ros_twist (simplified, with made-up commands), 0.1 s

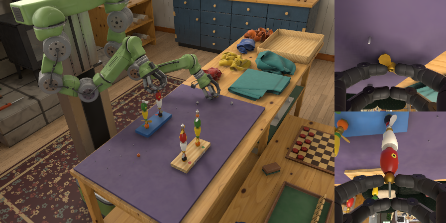R 422 61 993, 63 -5 -78, 7 100 -1, 12, tips 18 -15 131, 18 14 131, -18 8 130, -18 -7 130. L 554 389 824, 61 16 -78, -26 97 0, 8, tips 18 12 130, 18 -11 130, -18 -7 130, -18 7 130. Base. Camera 1180 -847 1679, -52 64 -57, 81 59 -7

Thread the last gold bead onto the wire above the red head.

right_twist: {linear: {x: 0.000, y: 0.000, z: 0.000}, angular: {x: 0.00, y: 0.00, z: 0.00}}
right_gripper: {position: 0.017}
right_thumb: {thumb_x: 0.000, thumb_y: -0.020, thumb_z: 0.002}
right_index: {index_x: 0.000, index_y: 0.020, index_z: 0.002}
right_middle: {middle_x: 0.000, middle_y: 0.000, middle_z: 0.000}
right_ring: {ring_x: 0.000, ring_y: 0.000, ring_z: 0.000}
left_twist: {linear: {x: 0.000, y: 0.000, z: 0.000}, angular: {x: 0.00, y: 0.00, z: 0.00}}
left_gripper: {position: 0.000}
left_thumb: {thumb_x: 0.000, thumb_y: 0.000, thumb_z: 0.000}
left_index: {index_x: 0.000, index_y: 0.000, index_z: 0.000}
left_middle: {middle_x: 0.000, middle_y: 0.000, middle_z: 0.000}
left_ring: {ring_x: 0.000, ring_y: 0.000, ring_z: 0.000}
cmd_vel: {linear: {x: 0.000, y: 0.000}, angular: {z: 0.00}}
